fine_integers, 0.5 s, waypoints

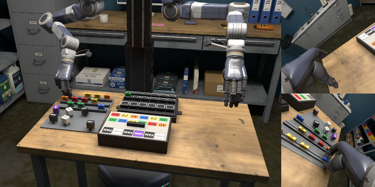R 360 -259 923, -1 0 -100, 100 2 -1, 15, tips 15 31 125, 24 61 126, 6 62 125, -10 40 66, -22 39 60. L 548 454 1071, 0 -1 -100, -100 -1 0, 96, tips 15 12 123, 21 -106 124, 4 -106 125, -13 -107 122, -28 -104 102. Base. Camera 1526 317 1566, -87 -16 -46, -19 98 0
36005,-25857,92328,-21939,-22477,104,1468,1546,3148,12477,2352,6057,12567,641,6175,12544,-1021,3997,6577,-2165,3861,5990,54797,45443,107143,22318,-22000,34,9600,1507,1200,12308,2109,-10568,12423,401,-10622,12529,-1253,-10689,12155,-2814,-10439,10221,0,0,0

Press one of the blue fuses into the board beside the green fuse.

36005,-25857,92128,-21963,-22482,-141,0,1545,3888,12312,2364,5360,12539,652,5328,12432,-1027,3994,6564,-2136,3859,6003,54777,45468,107126,22317,-22000,33,9600,1507,1200,12308,2108,-10568,12423,401,-10622,12529,-1253,-10689,12155,-2814,-10439,10221,-36,21,0
